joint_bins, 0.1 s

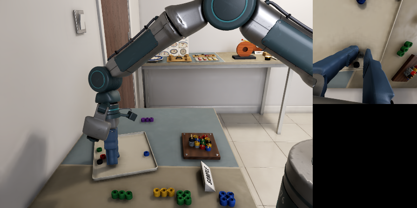R joints 4 50 76 16 60 -28, 679 14 20, -7 24 -97, -25 93 25, 19. Torso joints 72. Base. Camera 426 544 432, 19 -91 -38, -98 -19 -3

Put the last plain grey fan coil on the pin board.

128 128 128 128 128 128 53 128 128 128 128
